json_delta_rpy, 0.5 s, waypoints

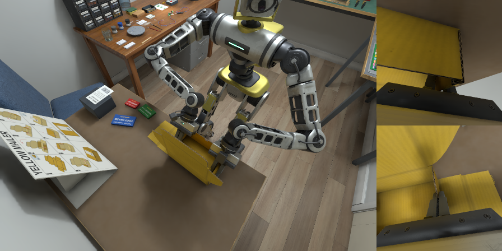R 502 32 32, 62 7 -78, 11 -99 -1, 3. L 493 240 31, 61 10 -79, -12 99 4, 15. Base. Camera 724 315 691, -41 -39 -83, -70 72 1

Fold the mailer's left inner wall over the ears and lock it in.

{"right": {"position": {"x": -0.6, "y": 0.0, "z": -3.0}, "rotation": {"roll": -0.1, "pitch": 0.3, "yaw": 0.4}, "grip": 0.00}, "left": {"position": {"x": 0.9, "y": 4.5, "z": -10.6}, "rotation": {"roll": 3.1, "pitch": 0.5, "yaw": 0.6}, "grip": 0.05}}
